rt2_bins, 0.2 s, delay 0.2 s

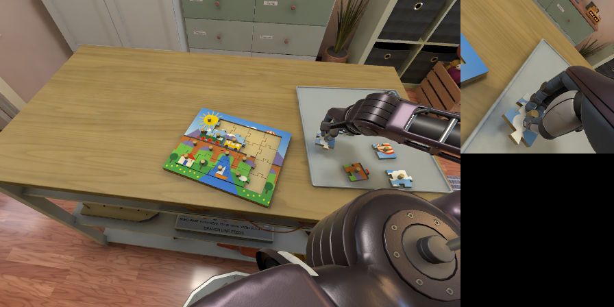R 282 -477 61, 0 0 -100, 78 -63 0, 5, tips 13 29 104, 20 46 105, 6 47 105, -8 33 51, -18 33 46. Base. Head -34 55. Camera 109 -44 531, 47 -32 -82, -57 -82 0

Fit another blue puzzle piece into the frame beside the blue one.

0 129 129 131 128 128 132 255 128 128 128 128 128 128 128 128 128 128 128 128 128 128 128 128 128 128 128 128
